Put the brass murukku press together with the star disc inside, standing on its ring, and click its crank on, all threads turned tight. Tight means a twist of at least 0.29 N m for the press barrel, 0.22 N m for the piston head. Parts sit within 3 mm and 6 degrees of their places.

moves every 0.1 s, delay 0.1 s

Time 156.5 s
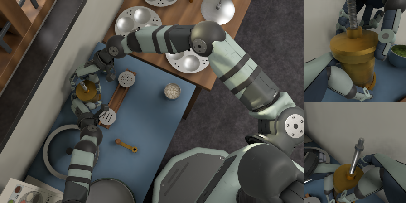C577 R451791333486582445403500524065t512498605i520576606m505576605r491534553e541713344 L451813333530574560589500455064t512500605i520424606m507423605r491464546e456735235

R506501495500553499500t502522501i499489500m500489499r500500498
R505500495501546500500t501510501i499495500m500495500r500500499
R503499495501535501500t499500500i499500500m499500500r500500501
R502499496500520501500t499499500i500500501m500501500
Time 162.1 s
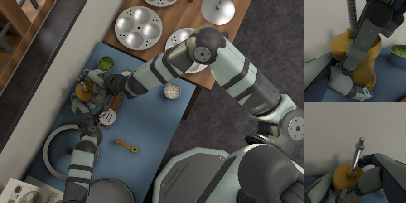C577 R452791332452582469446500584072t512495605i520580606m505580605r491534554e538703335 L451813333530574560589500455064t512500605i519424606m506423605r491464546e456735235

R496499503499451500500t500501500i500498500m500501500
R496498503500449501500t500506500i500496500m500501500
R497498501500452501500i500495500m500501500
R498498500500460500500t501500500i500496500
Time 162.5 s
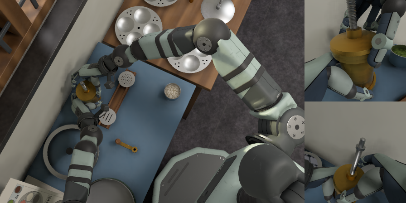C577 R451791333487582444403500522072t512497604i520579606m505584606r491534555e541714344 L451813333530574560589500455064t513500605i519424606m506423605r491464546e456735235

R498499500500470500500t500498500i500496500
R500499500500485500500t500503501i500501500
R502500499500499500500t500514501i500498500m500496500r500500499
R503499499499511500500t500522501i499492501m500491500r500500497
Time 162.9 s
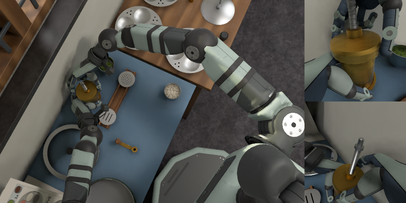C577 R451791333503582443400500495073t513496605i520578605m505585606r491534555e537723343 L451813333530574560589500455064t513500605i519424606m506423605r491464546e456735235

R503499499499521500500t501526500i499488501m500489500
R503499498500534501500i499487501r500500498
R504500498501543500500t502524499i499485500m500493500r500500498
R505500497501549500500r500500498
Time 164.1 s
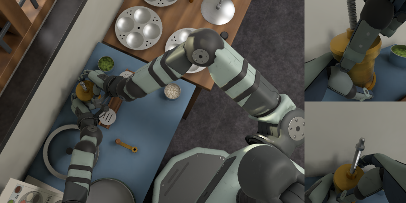C577 R452791332450582472451500587070t512498605i520581605m505580606r491534551e536703334 L451813333530574560589500455064t512499605i519424606m506423605r491464546e456735235

R497500503500455499500i500503500m501500499r500499504
R496498503500448500500t501499500i499495500m501497499
R496498502499449501500t501500500i499495500
R497498500499454501500i500496500m500495500
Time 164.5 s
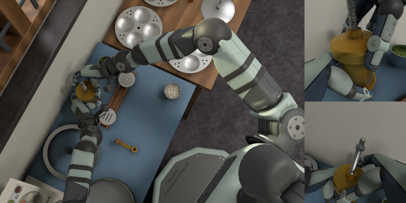C577 R451791333477582448409500541074t513494605i520580606m506581605r491533555e542708343 L451813333530574559589500455064t512499605i519424606m506423605r491464546e456735235

R498498500500463501500i500496500m500494500
R500499500500476500500
R502500499500490500500i500496500m500495500
R503500498500504500500t500505501i500499500m500498500
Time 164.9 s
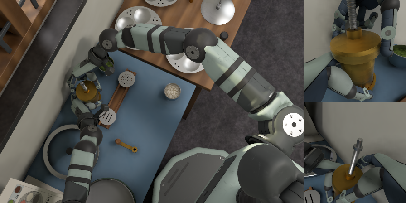C577 R451791333503582443400500495070t513494604i520577605m505576605r491533555e537723343 L451813333530574560589500455064t512500605i519424606m506423605r491464546e456735235

R504499498500515500500t500515502i500495500m500494500r500501498
R505499499500526500500t500523502i499490500m500490499r500500497
R505500499500538500500t501523501i499488500m499487498
R506500498500546500500t502523501i499487500m499486498r500500498
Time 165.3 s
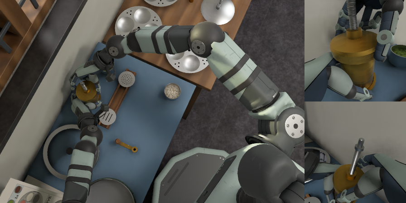C577 R451791333487582444403500523066t512498605i520576605m506576605r491534553e540715344 L451813333530574560589500455064t512500605i519424606m506423605r491464546e456735235

R506500497501551500500r500500498e499474486
R506500496501551500500t501516501i499491500m500490499
R505500495501541500500t500504501i500498500m500497500r500500501
R503499496501529500500t499500500i500501500m500501500
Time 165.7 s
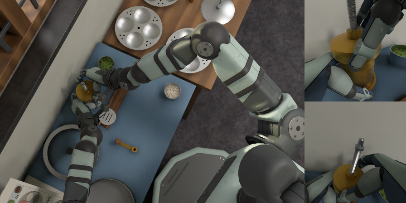C577 R452791333453582467443500582066t512498605i520577605m505576605r491534551e540703338 L451813333530574559589500455064t512500605i519424606m506423605r491464546e456735235

Rt500499500
R501500499500501500500i499500500
R501500500500489500500t500499500i500501500m500501500
R500500501500477500500t500497499i500503500m500503500
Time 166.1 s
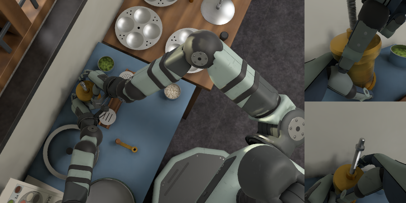C577 R452791332449582475455500589070t512496605i520579605m505578605r491534553e536703333 L451813333530574560589500455064t512500605i519424606m506423605r491464546e456735235

R498500502499463499500t500495499i500509500m500509500r500500501
R496499503499452500500t501501500i500498501m500501500r500500503
R496498503499448501500t501506500i500495500m500499500
R496498503500450501500t500505500i500497500m500499500
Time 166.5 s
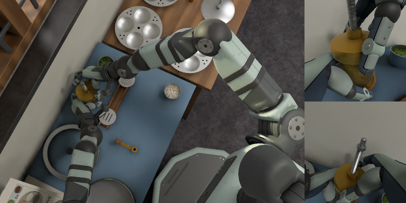C577 R452792332472582450414501550077t513493604i520582606m505583605r491534555e542706341 L451813333530574560589500455064t512500605i519424606m506423605r491464546e456735235

R497498501500459501500t500498499m500502500
R498499501500467500500t499497500i500499499m500502500
R500499500500481500500
R502499499500495500500i500496500
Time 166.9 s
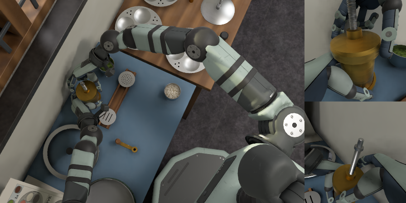C577 R451792333503582443400500495076t513493604i520579605m505584605r491534555e537724343 L451813333530574560589500455064t512500605i519424606m506423605r491464546e456735235

Ri500495500
Ri500499500
Rt500508501i500497500m500496500r500500499
Rt500517503i500492501m500491501r500500498
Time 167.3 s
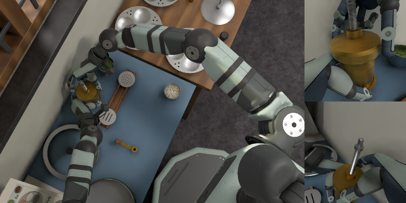C577 R451791333502582443400500496074t513494605i520578605m505584605r491534555e537723343 L451813333530574560589500455064t512500605i519424606m506423605r491464546e456735235

R502499499500501500500t501524502i499488501m500488500r500500497
R502499499500509500500
R502500499500520501500t500522500i499485500m500491499r500500498
R503500498500533501500r500500498
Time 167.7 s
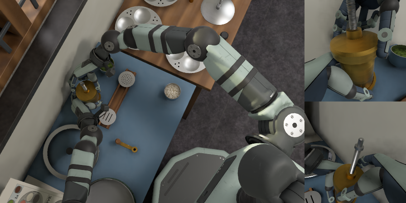C577 R451791333497582443400500505066t513499606i520577606m505578606r491534553e538721343 L451813333530574560589500455064t512500605i519424606m506423605r491464546e456735235

R505500498500543500500r500500498
R506500497501549499500t502522501i499487500r500500498
R506501496501551499500t503521501m499493500r500500498e491480480
R505500495501546501500t501510501i499494500m500496500r500500499
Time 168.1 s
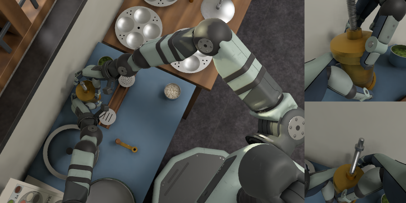C577 R452791333463582456424501565065t512499605i520577606m506578605r491534550e542706341 L451813333530574560589500455064t512499605i519424606m506423605r491464546e456735235

R504500496501536501500t499500500i500499500m500499500r500500501
R502499497500521500500t499499500i500499500m500500499
R501499498500507500500t499499500i500500501m500501500 Lt504460494i497518499m501520497
R500500499500494500500t500499500
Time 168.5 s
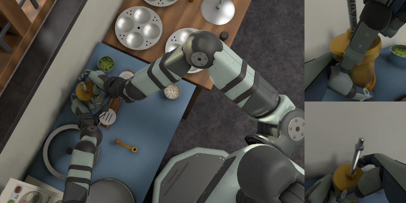C577 R452791332448582476458500591070t511497605i520579606m506580605r491534551e535703332 L451813333530574560589500455064t512500605i519424606m506423605r491464546e456735235

R500501501500484499500t500499500i500501500m500501500
R499501502500471499500t500496499i500505500m500505500r500500501
R497500503499458500500t501495499i499507499m500508500r500500503
R496498503499451500500t502502500i499502500m500495500r500500505
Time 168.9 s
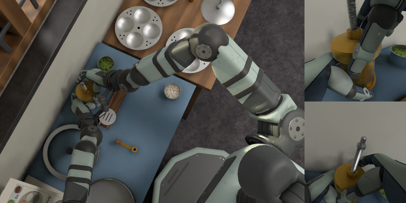C577 R452792332459582461432500573076t511494605i520584606m506583605r491534551e539703337 L451813333530574559589500455064t512500605i519423606m507423605r491464546e456735235

R497498503500450501500t501505500i500502499m500496499
R497498501500453501500m500496500
R498499501500462500500t500499500m500497500
R499499500500473500500t500498500i500504499m500495500
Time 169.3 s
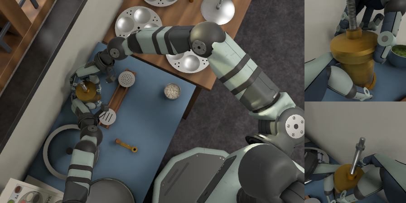C577 R451791333493582443401500512072t513497604i520583606m506580605r491534556e540715344 L451813333530574560589500455064t513500605i519423606m507423605r491464546e456735235

R500499499500487500500m500495500
R502499499500501500500t500502500m500499500
R503499498500513500500t500511502i500496501m500496500r500500499
R504499498500523500500t500520501i500491502m500491499r500500497
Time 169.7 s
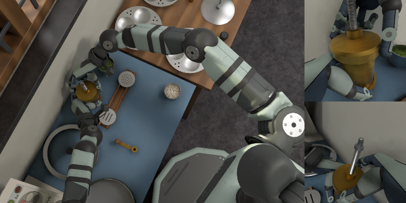C577 R451791333500582443400500500073t513496605i520587605m506577605r491534556e537723343 L451813333530574560589500455064t513500605i519423606m507423605r491464546e456735235

R504499499500535500500t501524501i499489503m499488499
R505500498500544501500m499487499r500500498
R505500497500549500500t502522500i500494501m500485498r500500498
R505501496500551500500t501518501i500495501m500487499e489482479
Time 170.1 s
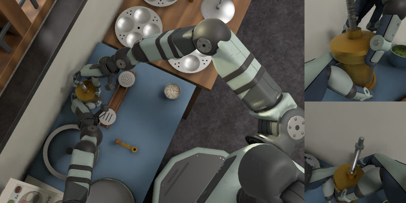C577 R452791333470582451415500552066t512500605i519579607m505578605r491534553e542708342 L451813333530574560589500455064t513499605i519423606m507423605r491464546e456735235

R504500496501544500500t500507501i500498501m500495500r500500499e482492475
R503499496501533500500t500499500i499500500m499500500r500500501
R501499497501519500500i499501500m500501500
R501500499500505500500m500501500
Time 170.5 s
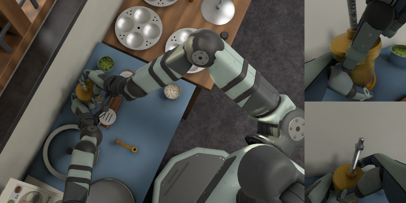C577 R452791332448582476458499591069t511498605i519580607m505579605r491534552e535703332 L451813333531574560589500455064t513500605i519423606m507423605r491464546e456735235

R501500501500492500500t501500500i500501500m500501500
R500500501500481500500t501498500i500501500m500502500
R498500502499468499500t500496500i500501500m500504500
R497500503499456499500i501506499m501500500r500500503
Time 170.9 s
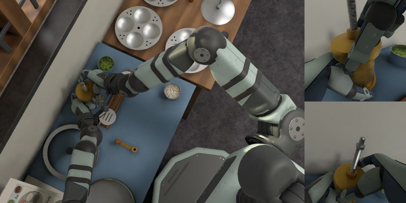C577 R452792332457582463436500577073t512496605i519582607m505582605r491534553e539703337 L451813333530574560589500455064t513500605i519423606m507423605r491464546e456735235

R496499503500450500500t500503500m500495500
R496498502500450501500m500495500
R497498501500455501500t500499500i500503499m500495500
R498498500500464500500m500495500
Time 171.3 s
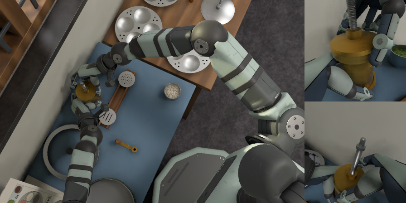C577 R451792333486582445403500524073t513496605i520585606m505578605r491534555e541711343 L451813333530574560589500455064t513500605i519423606m507423605r491464546e456735235

R500499499500476500500t500508501i500498501m500497500r500500499
Rt501520502i500494502m500494500r500500497
R502500499499503500500t501526500i499490502m500489498
R503499499500515500500t500522500m500487498r500500498
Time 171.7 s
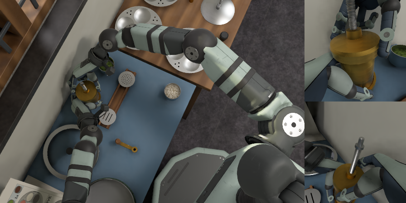C577 R451791333502582443400500496067t513499605i520581607m505578605r491534554e537723343 L451813333530574560589500455064t513499605i519423606m507423605r491464546e456735235

R503500498500527500500m500486498r500500498
R504500498500538500500r500500498
R505500498500545500500r500500498
R506501496500550500500r500500498
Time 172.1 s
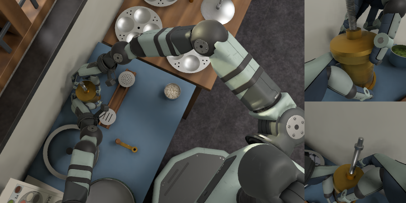C577 R452791333477582447408500540066t512499605i520578607m505576605r491534551e541711343 L451813333530574560589500455064t513499605i519423606m507423605r491464546e456735235

R506501495501550500500t501517501i500498500m500491499e487484477
R504500496501541500500t501506501i500499500m500497500r500500501
R503500497500531500500t502500500i499500500m499500500
R501500500500495500500t503499500i499501500 L501499500500500500500i498518499m499520497
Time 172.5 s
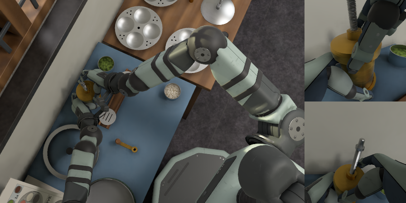C577 R452791332450582471450500587067t509498605i521578607m505578605r491534550e538702335 L451813333531574559589499454064t511500605i519424606m507423605r491464547e456735235

Ri499502500m499500500 L501499500
R502499502t501499501
Rt500498500i500501500m501503500
Rt500497499m501504500
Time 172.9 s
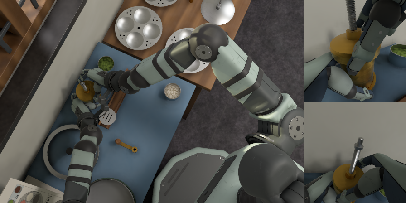C577 R453791333453582467442500582071t512496605i520580607m504579605r491534551e539702336 L451813333530575559589500454064t512500605i519424606m506423605r491464546e456735235

hold
hold
Rt500499500
hold
hold
